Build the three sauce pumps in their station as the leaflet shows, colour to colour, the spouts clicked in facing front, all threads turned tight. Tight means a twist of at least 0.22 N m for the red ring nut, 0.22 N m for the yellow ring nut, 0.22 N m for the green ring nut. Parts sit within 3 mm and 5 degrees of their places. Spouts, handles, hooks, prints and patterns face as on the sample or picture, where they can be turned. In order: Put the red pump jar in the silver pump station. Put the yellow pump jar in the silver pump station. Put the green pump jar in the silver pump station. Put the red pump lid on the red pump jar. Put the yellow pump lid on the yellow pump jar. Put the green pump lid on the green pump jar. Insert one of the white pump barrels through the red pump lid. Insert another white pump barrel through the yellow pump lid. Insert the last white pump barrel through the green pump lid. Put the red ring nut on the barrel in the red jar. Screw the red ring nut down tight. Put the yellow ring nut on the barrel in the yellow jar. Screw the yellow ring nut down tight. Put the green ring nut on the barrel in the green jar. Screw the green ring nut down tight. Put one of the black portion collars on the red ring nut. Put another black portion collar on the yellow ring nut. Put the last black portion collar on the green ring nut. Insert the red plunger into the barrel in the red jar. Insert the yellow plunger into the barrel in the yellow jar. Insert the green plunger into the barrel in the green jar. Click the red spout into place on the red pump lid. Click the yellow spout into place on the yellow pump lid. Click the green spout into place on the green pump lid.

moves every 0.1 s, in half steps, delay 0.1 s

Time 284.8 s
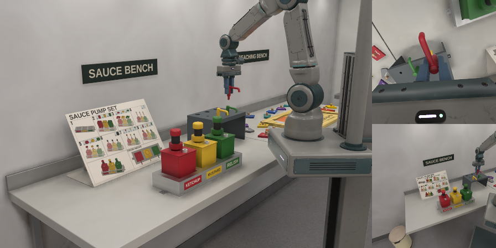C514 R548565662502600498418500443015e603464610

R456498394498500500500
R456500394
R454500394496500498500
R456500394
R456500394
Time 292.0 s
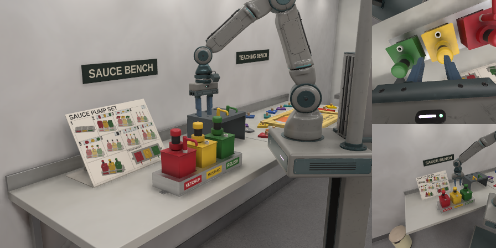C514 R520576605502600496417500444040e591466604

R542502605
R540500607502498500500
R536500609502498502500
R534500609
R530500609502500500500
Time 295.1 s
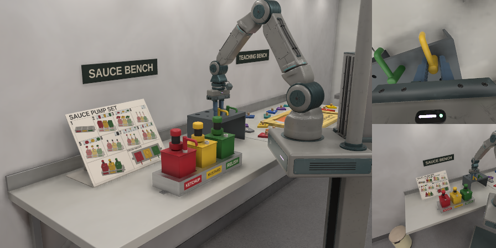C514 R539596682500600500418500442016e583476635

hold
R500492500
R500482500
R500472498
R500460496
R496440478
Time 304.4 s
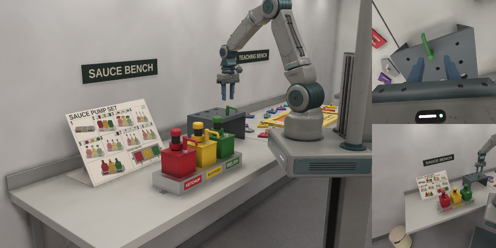C514 R553578695500600499418500443039e592472632

R500506506502500502500
hold
hold
hold
hold
R500518498
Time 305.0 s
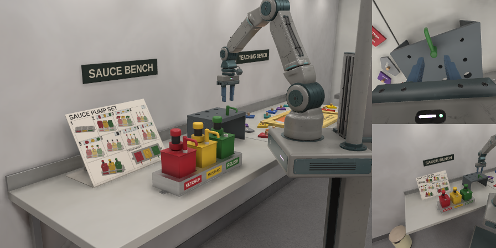C514 R553580697500600500418500443039e592473634

R500540498
R500556500
R500558500
R502552500500502500500
R502540500
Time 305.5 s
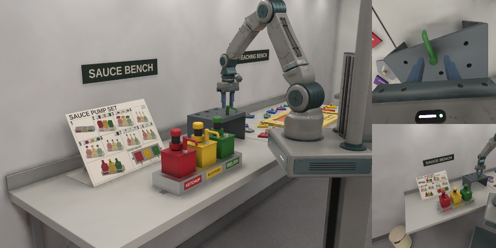C514 R553590697500600500418500443039e589476638

R500524500
hold
hold
R500498500500500500460
hold
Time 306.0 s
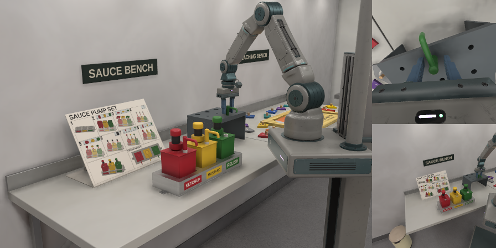C514 R553596697500600500418500443039e587478641

hold
hold
hold
R500492500
R500482500
R500472500
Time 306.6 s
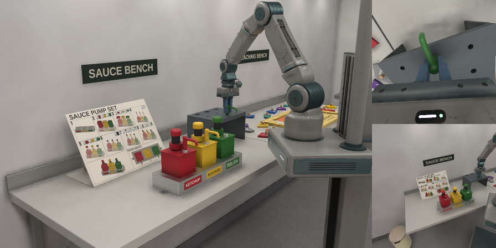C514 R553595697500600500418500443015e587478641

R503464492
R511462461
R520466423500500498500
R526478400498500498500
R524490391
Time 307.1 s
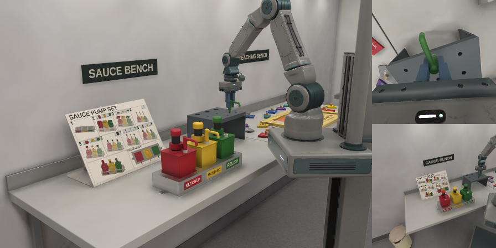C514 R555586687500600500418500443015e592472632

R524498390
R522500387498498498500
R520500387496498498500
R514500389
R506500390
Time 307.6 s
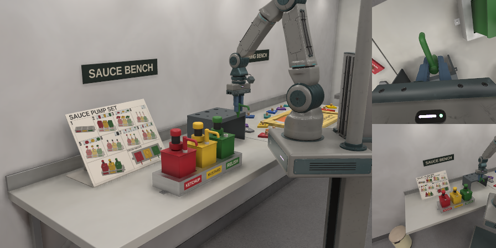C514 R561586658501600499418500443015e601465614

R498500388496500498500
R484500391
R470500395496500498500
R449500404
R432500415496500498500
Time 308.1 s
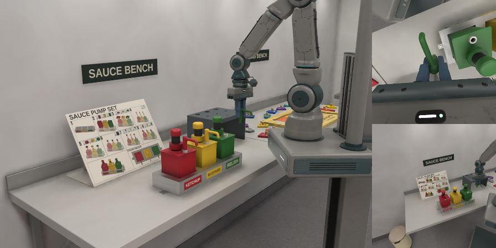C514 R558586630503600497418501443015e609463603

R427504430
R434508443496500500500
R451514458
R468518474
R485514489498500500500
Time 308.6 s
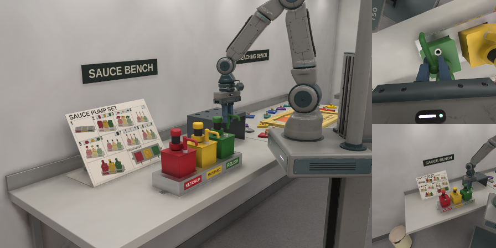C514 R543588614504600495418500443015e600464604

R494506498
hold
hold
R500510500500502500500
R500518500
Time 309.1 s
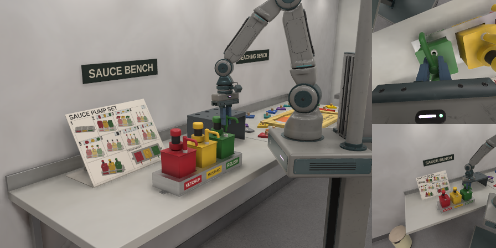C514 R541589614504600494418500443015e596465605

R500520500500502500500
R500518500
R502516500
R500514500
R500508500
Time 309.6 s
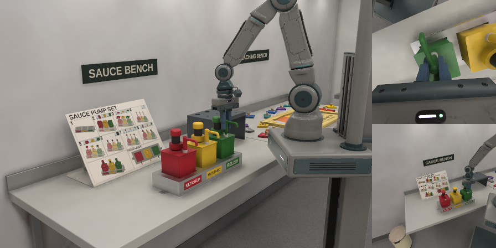C514 R541594614504600494417500444015e592466607

hold
hold
hold
R500506500
R500512500
R500516500
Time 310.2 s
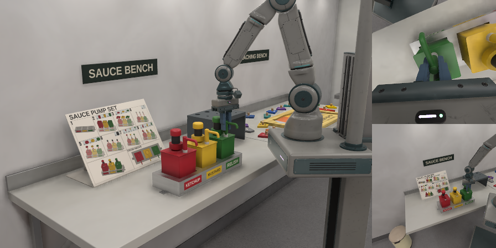C514 R541595614504600494417500444015e591466607

R500514500
R500514500
R500518500500500500500
R500524500
R500528500
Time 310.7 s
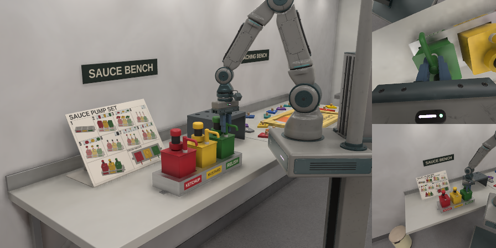C514 R541597614503600495417500444015e589466608

R500522500
R500512500
R500502500
R500492500
hold
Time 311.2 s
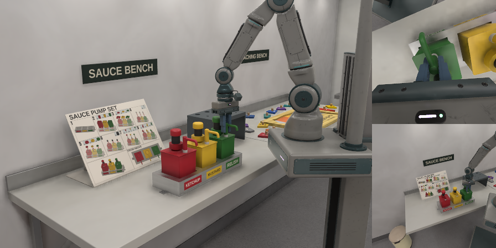C514 R541597614503600495417500444015e590467608

R500492500
hold
R500498500
hold
R502502500
R502506500
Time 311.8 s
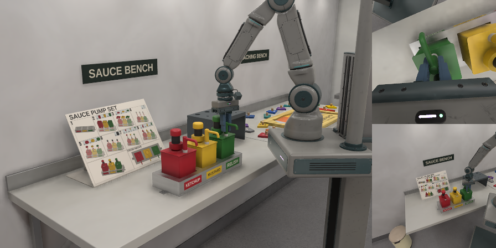C514 R541596614504600494417500444015e591466608

R502506500
R500504500500500500524
hold
hold
R500500500
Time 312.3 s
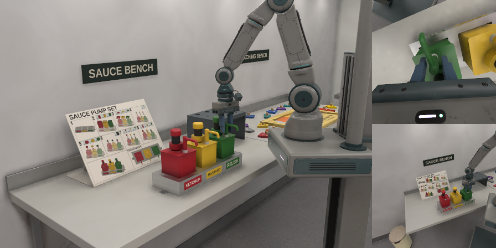C514 R542597614504600494417500444039e590467608

R500498500
R500482500
R500462500
R502432500
R502410500
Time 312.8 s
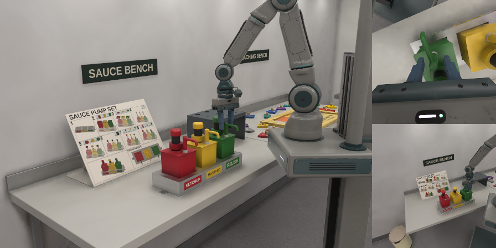C514 R542592614504600494417500444039e593465607

R500396500
R500394500
R500402500
R500414500
R500434500
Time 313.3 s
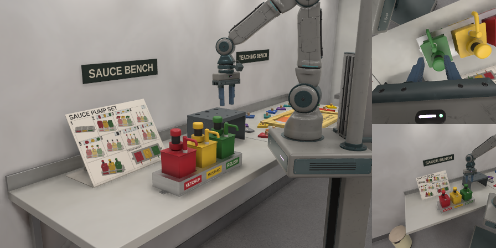C514 R542566613503600494417500444039e612462598

R500452500
R500472500
hold
hold
hold
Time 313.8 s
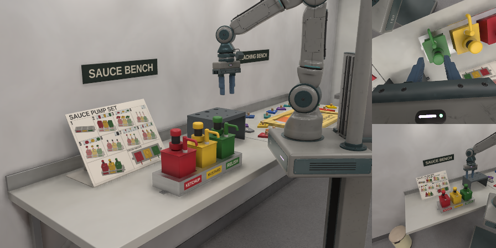C514 R542557613504600494417500444039e617462595

hold
hold
hold
hold
hold
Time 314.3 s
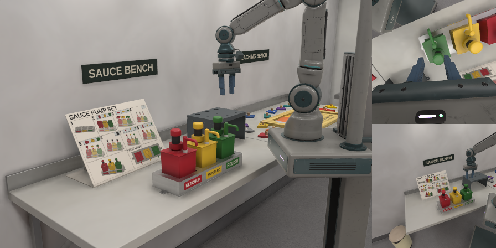C514 R542557613504600494417500444039e617462596

hold
hold
hold
hold
hold
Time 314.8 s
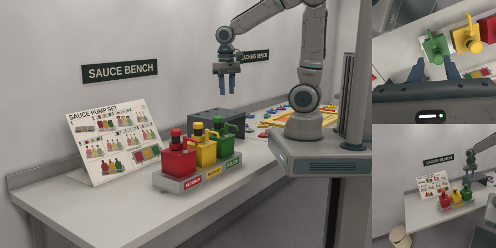C514 R542557613504600494417500444039e617462596

done
